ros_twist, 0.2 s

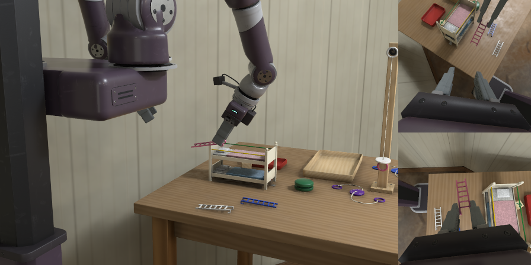R 470 -171 163, 3 52 -85, 99 12 11, 27. L 425 28 219, 30 -44 -84, -91 -40 -11, 48. Base. Camera -737 -705 480, 87 43 -22, 44 -90 0

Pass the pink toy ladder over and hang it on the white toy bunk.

right_twist: {linear: {x: -0.026, y: 0.122, z: 0.064}, angular: {x: -0.13, y: -0.07, z: 0.19}}
right_gripper: {position: 0.021}
left_twist: {linear: {x: 0.023, y: -0.121, z: -0.061}, angular: {x: 0.10, y: 0.02, z: -0.42}}
left_gripper: {position: 0.048}
cmd_vel: {linear: {x: 0.000, y: 0.000}, angular: {z: 0.00}}
